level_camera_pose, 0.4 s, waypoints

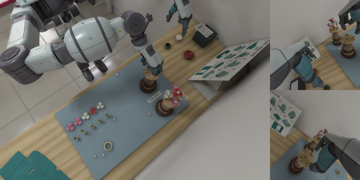R 102 684 369, 0 100 -1, 68 -1 -73, 36, tips 21 19 153, 21 97 154, 9 55 93. L 247 655 610, 0 100 0, -62 0 79, 68, tips 22 2 154, 21 -118 155, 9 -54 92. Base. Camera 949, 4 94 35, 100 -4 0
R525671342500600499568499427036t500500500i500500500m500500500 L562664403500600500438500579068t500500500i500500500m500500500 B500500500

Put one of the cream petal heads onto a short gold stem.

R496691329499600499548500412037t500499500 L562664402500600500438500579068
